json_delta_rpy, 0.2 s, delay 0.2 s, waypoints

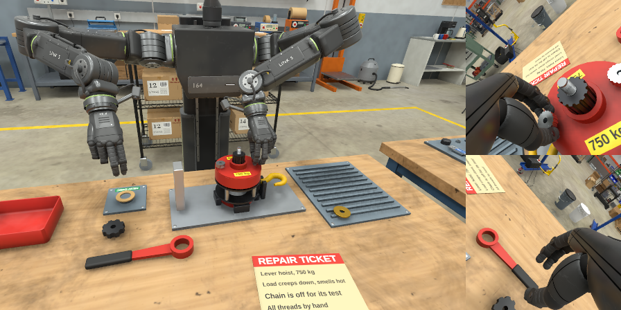R 523 -292 193, 0 0 -100, 98 17 0, 35, tips 13 16 105, 20 63 105, 5 63 106, -9 34 56, -18 33 50. L 463 48 141, 0 0 -100, -100 -9 0, 17, tips 13 -23 104, 21 -52 106, 6 -55 105, -8 -34 51, -17 -33 46. Base. Camera 1068 -187 508, -84 24 -49, 25 97 4

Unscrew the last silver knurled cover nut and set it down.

{"right": {"position": {"x": -0.4, "y": -0.1, "z": 0.1}, "rotation": {"roll": 0.3, "pitch": -0.1, "yaw": -0.4}, "thumb": {"thumb_x": -0.1, "thumb_y": 0.2, "thumb_z": 0.0}, "index": {"index_x": 0.0, "index_y": -0.1, "index_z": 0.0}, "middle": {"middle_x": 0.0, "middle_y": -0.1, "middle_z": 0.0}, "ring": {"ring_x": -0.1, "ring_y": 0.0, "ring_z": -0.1}, "little": {"little_x": 0.2, "little_y": -0.1, "little_z": 0.1}}, "left": {"position": {"x": 0.0, "y": -0.2, "z": 0.5}, "rotation": {"roll": 0.1, "pitch": -0.1, "yaw": 19.4}, "grip": 0.04, "thumb": {"thumb_x": 2.5, "thumb_y": -20.4, "thumb_z": -6.6}, "index": {"index_x": -3.0, "index_y": 13.1, "index_z": -4.0}, "middle": {"middle_x": -1.0, "middle_y": 10.1, "middle_z": -4.0}, "ring": {"ring_x": -1.0, "ring_y": 0.0, "ring_z": -2.0}, "little": {"little_x": -0.3, "little_y": -1.1, "little_z": -1.9}}, "base": {"forward": -0.1, "left": 0.1, "turn_left": 0.0}}
